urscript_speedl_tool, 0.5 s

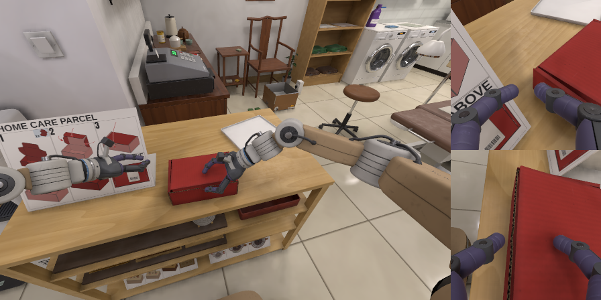R -60 487 369, -75 66 -2, -19 -19 96, 52, tips 0 -31 145, 0 38 146. L -278 436 415, 45 53 72, 85 0 -53, 16, tips 0 17 146, 0 -15 147. Base. Camera 583, 0 68 73, 100 0 0

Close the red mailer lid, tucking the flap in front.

speedl(in_tool([-0.022, -0.009, 0.018, 0.00, 0.00, 0.00]), a=5) # right
rq_move(184) # right
set_thumb([0.000, 0.000, 0.000]) # right
set_index([0.000, -0.005, 0.000]) # right
speedl(in_tool([0.000, 0.000, -0.001, 0.00, 0.00, 0.00]), a=5) # left
rq_move(224) # left
set_thumb([0.000, -0.002, 0.000]) # left
set_index([0.000, 0.000, 0.000]) # left
set_base([0.000, 0.000, 0.000])
